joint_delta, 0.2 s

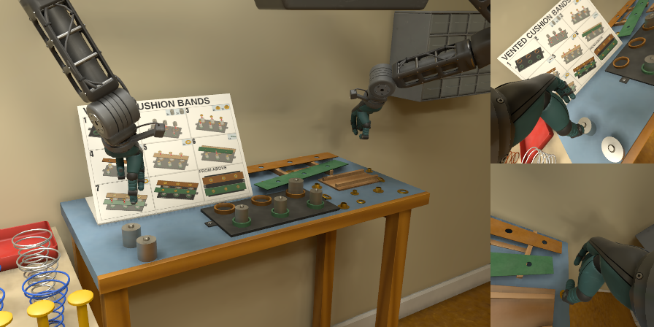R joints -18 56 -31 117 -5 -53 74, 357 -315 111, 0 -1 -100, 98 -21 1, 21, tips 16 22 106, 17 72 107, 6 43 74, -10 40 66. L joints -15 95 -83 121 -74 -46 141, 98 409 123, 0 -1 -100, -98 21 0, 59, tips 15 -10 124, 24 -84 126, 6 -84 125, -10 -40 66. Torso joints 635. Base. Camera -888 511 500, 89 -32 -31, -34 -94 0

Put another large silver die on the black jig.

R500500500500500500500501t500500500i500500500m500500500r500500500 L504449508405460523556501t500500500i500500500m500500500r500500500 B500500500
